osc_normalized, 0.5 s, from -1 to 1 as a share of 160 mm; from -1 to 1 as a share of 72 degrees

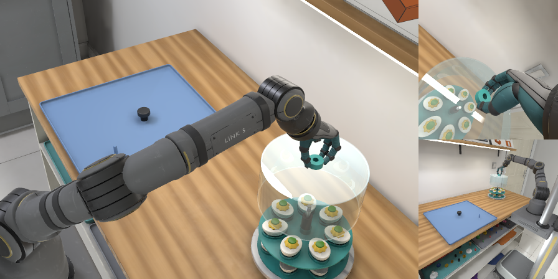R 608 -151 279, 0 1 -100, 100 -8 0, 23, tips 12 21 104, 20 57 105, 6 56 105. Base. Camera 12 -769 1021, 38 67 -64, 87 -50 0

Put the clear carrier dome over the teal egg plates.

[0.006, -0.011, -0.233, -0.018, -0.005, -0.006, 0.80, 0.000, 0.000, 0.000, 0.000, 0.000, 0.000, 0.000, 0.000, 0.000, 0.000, 0.000, 0.000]
